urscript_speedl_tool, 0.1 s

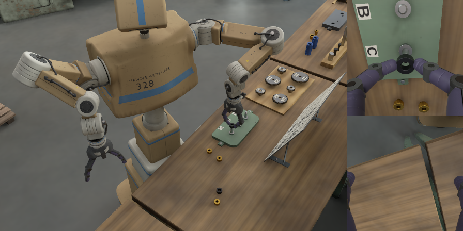R -317 1071 849, 0 100 0, 86 0 51, 126, tips 0 -74 146, 0 74 147. L 193 1231 1209, 0 100 0, 77 0 -64, 19, tips 0 18 145, 0 -17 145. Base. Camera 1308, -4 69 72, 100 6 0

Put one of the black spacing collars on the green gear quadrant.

speedl(in_tool([0.000, 0.000, 0.000, 0.00, 0.00, 0.00]), a=5) # right
rq_move(0) # right
set_thumb([0.000, 0.000, 0.000]) # right
set_index([0.000, 0.000, 0.000]) # right
speedl(in_tool([0.000, 0.000, 0.020, 0.00, 0.00, 0.00]), a=5) # left
rq_move(246) # left
set_thumb([0.000, 0.000, 0.000]) # left
set_index([0.000, 0.000, 0.000]) # left
set_base([0.000, 0.000, 0.00])
